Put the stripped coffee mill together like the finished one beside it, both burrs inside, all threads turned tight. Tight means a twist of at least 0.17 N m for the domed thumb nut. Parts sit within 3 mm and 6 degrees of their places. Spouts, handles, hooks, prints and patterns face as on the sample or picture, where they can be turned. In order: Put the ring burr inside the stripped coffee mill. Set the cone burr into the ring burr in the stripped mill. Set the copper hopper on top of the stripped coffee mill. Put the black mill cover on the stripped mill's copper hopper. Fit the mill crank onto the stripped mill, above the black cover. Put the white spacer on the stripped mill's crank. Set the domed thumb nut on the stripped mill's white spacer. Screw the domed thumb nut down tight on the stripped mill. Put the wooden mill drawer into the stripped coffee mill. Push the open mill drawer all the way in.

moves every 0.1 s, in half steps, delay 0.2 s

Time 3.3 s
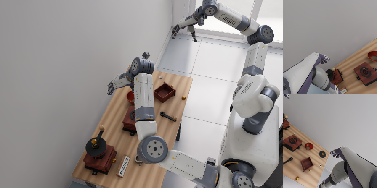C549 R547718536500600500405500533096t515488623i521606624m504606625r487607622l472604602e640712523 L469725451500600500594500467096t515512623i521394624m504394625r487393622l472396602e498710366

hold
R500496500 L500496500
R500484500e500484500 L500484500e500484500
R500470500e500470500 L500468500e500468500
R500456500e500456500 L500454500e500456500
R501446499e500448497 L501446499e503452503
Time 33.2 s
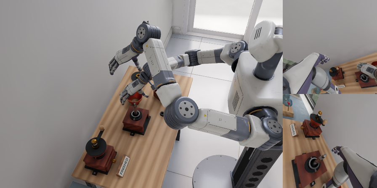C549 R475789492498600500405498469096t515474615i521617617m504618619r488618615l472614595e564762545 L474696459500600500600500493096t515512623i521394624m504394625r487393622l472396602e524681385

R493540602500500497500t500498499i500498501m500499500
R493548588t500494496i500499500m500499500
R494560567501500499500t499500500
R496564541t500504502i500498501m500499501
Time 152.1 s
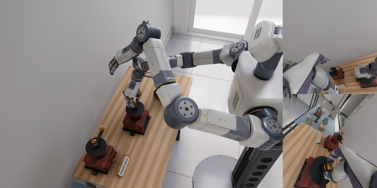C549 R476782480501600500443500418029t515524624i523569625m506567625r490540566l479539560e555759538 L474696459500600500600500493096t515512623i521394624m504394625r487393622l472396602e524681385

Rt500504500i500496500m500501500
Rt500499500
Rt500499500i500496500
Rt500506499i500498500m500496499
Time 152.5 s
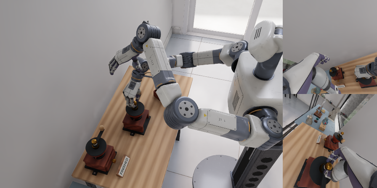C549 R476781480501600500443500418022t515528625i523565625m506566625r490540566l479539560e555759538 L474696459500600500600500493096t515512623i521394624m504394625r487393622l472396602e524681385

Rt501516496i499494498m500492497r500500497l500500498
Rt501514496i499495498m500493498
Rt501516496i499493498m500493498r500500497l501500497
Rt501517494i499492497m500492497r500500497
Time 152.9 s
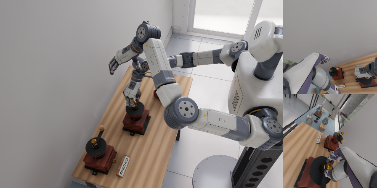C549 R476781480501600500443500418020t515529624i523564625m506565625r490540565l479539558e555759538 L474696459500600500600500493096t515512623i521394624m504394625r487393622l472396602e524681385

R500500500500504500500t501518494i499491497m500491496r500500497l501501498
R500500500500524500500t501519494i499490497m500490496r500500497l500500498
R500500500500544500500r500500497l500500498
R500500500500556500500l500500498
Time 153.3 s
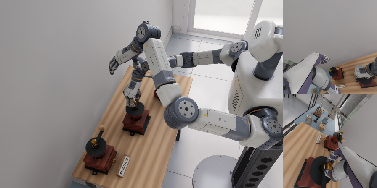C549 R476782480501600500438500422019t515530624i524563625m506564625r490540561l479540555e556760538 L474696459500600500600500493096t515512623i521394624m504394625r487393622l472396602e524681385

R500500500500556500500t504519494r500501497l500501498
R497500500501552501500t506522493i498491497m499488496l500501498
R499500501500546500500t509524492i497490497m499486495l500501498
R499500501500542500500t511527490i497489496m499485494r500501499
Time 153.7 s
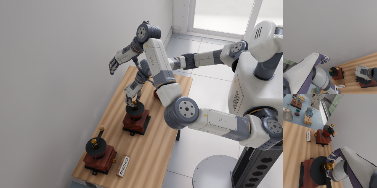C549 R476782479500600500413500451018t510531624i525562625m507565625r490540558l479541553e558763538 L474696459500600500600500493096t515512623i521394624m504394625r487393622l472396602e524681385

R497500503500540500500t513527490m499484493l500501499
R499500501500530500500t515527490r500501499
R501500499500520500500i497486495m500488495r499501499
R503498497501516499500
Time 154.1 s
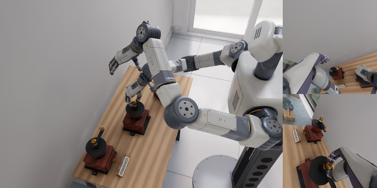C549 R476782480500600499403500476016t509531623i524563625m506562624r490541557l478542551e558765535 L474696459500600500600500493096t515512623i521394624m504394625r487393622l472396602e524681385

R501500496501516499500
R501500496500514500500t516527490r500501500
R503500497500514500500
R503500497500514500500t517528489
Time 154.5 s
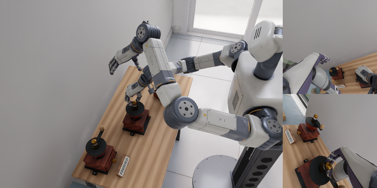C549 R476781480500600500401500486017t509531624i525563625m507563625r490542556l478542551e558766534 L474696459500600500600500493096t515512623i521394624m504394625r487393622l472396602e524681385

R500500497501514499500
R501500499501514499500
R500500500500514500500
R500500500500516500500m498486493
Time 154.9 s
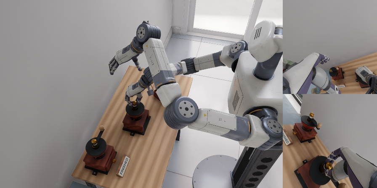C549 R476781480500600500400500495018t514530624i525563625m507564625r490543556l478542551e557766532 L474696459500600500600500493096t515512623i521394624m504394625r487393622l472396602e524681385

R500500503500516500500t505526489m498485493
R501500504500516500500t498521491m499484493
R504500507501514499500t490512495i498492497m501488495
R507498507501514499500t490506498i499492497m501488495
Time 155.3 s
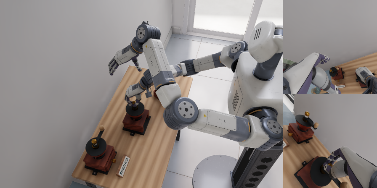C549 R475782479499600499400499506000t529551617i523558623m505561624r490543556l478542551e556767529 L473697458500600500600500493096t515512623i521394624m504394625r487393622l472396602e524681385

R509498508501514499500i499491497
R509498508500514500500m499487495
R507500507500516500500t490506498
R509500508501526499500t491508497i498490496m499485494e491498489
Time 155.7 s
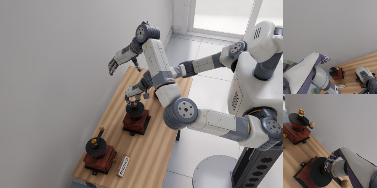C549 R475781478499600499401500515000t528551617i523558624m506562625r490543556l478542551e555768527 L473697458500600500600500493096t515512623i521394624m504394625r487393622l472396602e524681385

R507500510501536499500
R507500510500542497500i498489496
R509502508500544497500t491508496m500484493
R509502508501542499500
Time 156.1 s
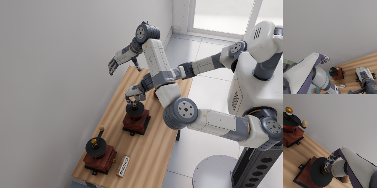C549 R475781479499600499407500537000t528551618i523558624m506563626r490543556l478542551e553768523 L473697459500600500600500493096t515512623i521394624m504394625r487393622l472396602e524681385

R510502507501540499500t491509496i498489496
R511502508501526499500
Rm498483493
hold
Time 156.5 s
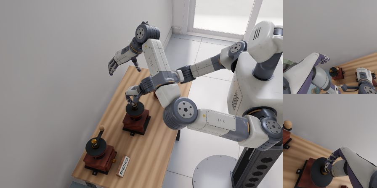C549 R474781478499600499419500558000t527551618i522556624m507563626r490543556l478542551e551768517 L473697459500600500600500493096t515512623i521394624m504394625r487393622l472396602e524681385

hold
R506498503500500500500
hold
Rt493509495i499490496
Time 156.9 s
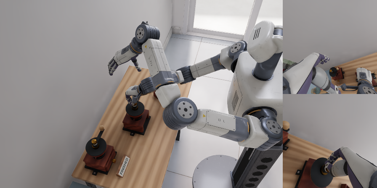C549 R474781479498600499419499559000t526551618i522556624m506561626r490543556l478542551e550768516 L473697459500600500600500493096t515512623i521394624m504394625r487393622l472396602e524681385

Ri499489496
R503498500500500500500t493510496m500485493
hold
Ri499487495
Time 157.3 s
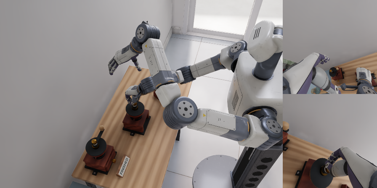C549 R474781479498600499420499559000t526551618i522557625m506560626r490543556l478542551e550768516 L473697459500600500600500493096t515512623i521394624m504394625r487393622l472396602e524681385

Rt493510494m499486493
Rt493509494
Rt493508494i498487495
Rt496508494
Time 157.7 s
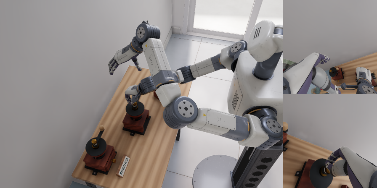C549 R473781479498600499420499560000t525552618i523558625m507557625r490543556l478542551e550768516 L473697459500600500600500493096t515512623i521394624m504394625r487393622l472396602e524681385

Rt494502497i498492497m499491495r500500501l500500501
Rt491485503i500505501m499503499r500499502l500500503
R508496494t490469505i501516502m500514500r500499505l501498504
Rt491467506i502518502m500516501r500498508l501498506
Rt490464507m500513501l501498505
Rt489469505i500504499m500505500r500499505l500499504
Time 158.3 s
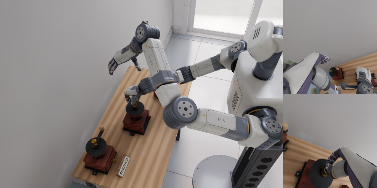C549 R473781479497600499420498560000t523549616i522564626m506561624r490542559l478541554e550768516 L473697459500600500600500493096t515512623i521394624m504394625r487393622l472396602e524681385

Rt495488502i500500499m500501500r500500502
Rt500502501
Rt502507501
Rt502507501i500499500
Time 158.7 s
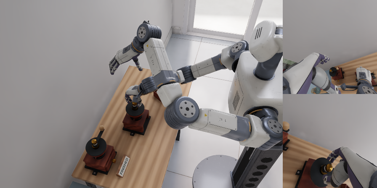C549 R474781479498600499420499559048t513511623i523575626m506574625r490540566l478539559e550768516 L474696459500600500600500493096t515512623i521394624m504394625r487393622l472396602e524681385

R506500503501492496500t501504500
R511504506501482496500
R510506507500474497500t500502500i500499499
R506504503500472500500
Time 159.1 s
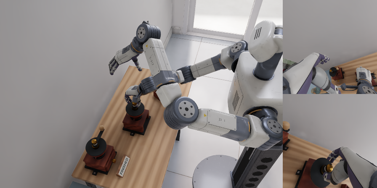C549 R475781479500600500417500556040t515519624i523574626m506573625r490540566l478539560e551768518 L474696459500600500600500493096t515512623i521394624m504394625r487393622l472396602e524681385

R501500501500468500500
R500500500500462500500
R500500500500460500500
R500500500500460500500
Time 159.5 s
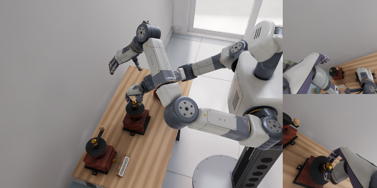C549 R476781480500600500408500540038t515520624i523573625m506573625r490540566l478539560e553768522 L474696459500600500600500493096t515512623i521394624m504394625r487393622l472396602e524681385

R500500500500460500500
R500500500500460500500
R500500500500460500500
R500500500499458501500
